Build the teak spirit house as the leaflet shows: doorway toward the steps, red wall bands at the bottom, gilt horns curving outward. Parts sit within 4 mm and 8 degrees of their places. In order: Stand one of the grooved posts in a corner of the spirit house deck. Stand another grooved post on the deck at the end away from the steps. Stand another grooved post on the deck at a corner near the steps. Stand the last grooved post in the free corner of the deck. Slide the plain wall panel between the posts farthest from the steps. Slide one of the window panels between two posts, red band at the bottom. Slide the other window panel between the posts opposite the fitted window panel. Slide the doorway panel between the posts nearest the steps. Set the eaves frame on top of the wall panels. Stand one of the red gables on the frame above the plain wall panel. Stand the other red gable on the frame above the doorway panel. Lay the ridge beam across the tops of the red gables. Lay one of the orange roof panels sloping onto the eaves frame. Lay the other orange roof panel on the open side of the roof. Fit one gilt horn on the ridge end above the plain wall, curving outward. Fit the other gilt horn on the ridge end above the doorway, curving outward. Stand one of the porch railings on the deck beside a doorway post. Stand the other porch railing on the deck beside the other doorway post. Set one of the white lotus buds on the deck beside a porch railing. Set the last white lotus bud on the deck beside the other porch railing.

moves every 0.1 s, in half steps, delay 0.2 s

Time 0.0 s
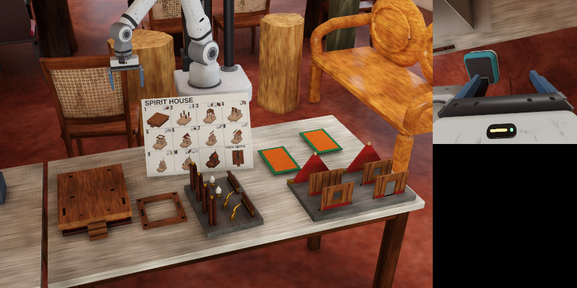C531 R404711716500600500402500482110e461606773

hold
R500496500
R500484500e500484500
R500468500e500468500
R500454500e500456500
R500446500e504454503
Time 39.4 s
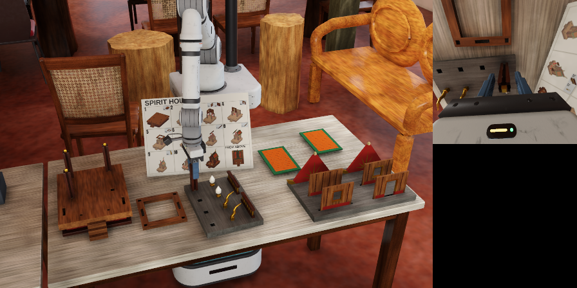C531 R474752614499600500467499595043e479607651

R498500501500500500462
R500498500
hold
hold
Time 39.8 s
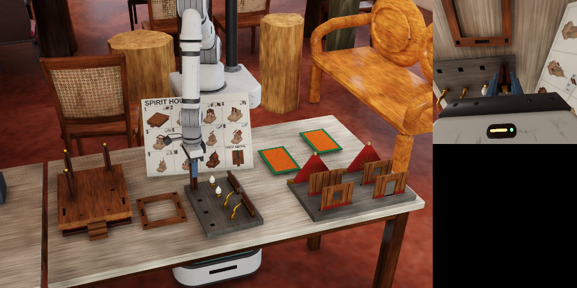C531 R474752614499600500467500595022e479607651

hold
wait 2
R498480501
R498458501
R491442500
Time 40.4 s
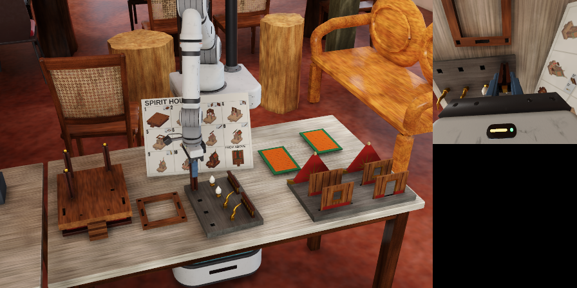C531 R474751614499600500467499595021e479606652

R476440497500502500500
R445454491
R416472488500502500500
R399484486
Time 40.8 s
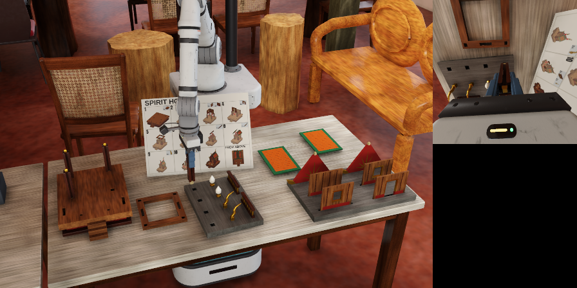C531 R466739613499600500468500595021e477600659

R392486486500502500500
R391486484
R389486485500502500500
R389486485
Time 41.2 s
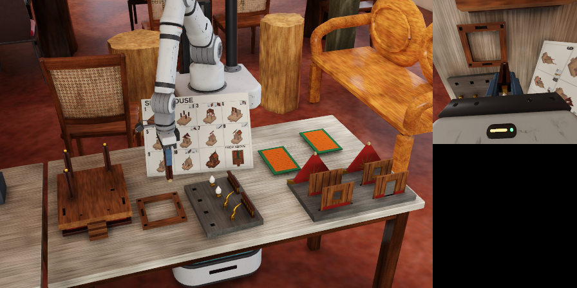C531 R446736611500600500469500595021e465601661

R392486486500502500500
R392486486
R392488486499504503500
R395492486
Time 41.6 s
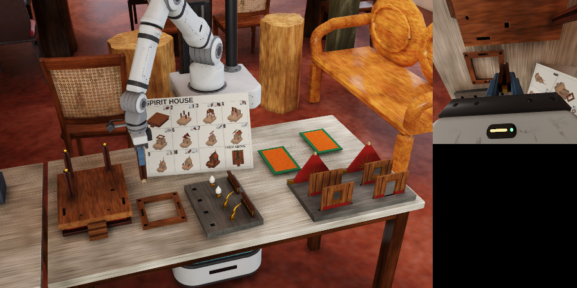C531 R424733608501600500471500596021e453605662

R404498486
R428514489
R453526493500502500500
R478520498
